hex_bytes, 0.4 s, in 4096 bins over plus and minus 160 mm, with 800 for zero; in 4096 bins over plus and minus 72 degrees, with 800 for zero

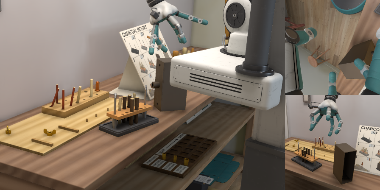R 139 300 1650, 52 84 -16, -25 32 91, 102, tips 0 -59 147, 113 -36 129, 35 47 147, -35 48 146, -113 -36 129. Base. Camera 580, 2 29 96, 100 -6 0

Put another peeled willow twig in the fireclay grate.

A07BDA8E46BE69288159E800800800800800800800800800800800800800800800800800800
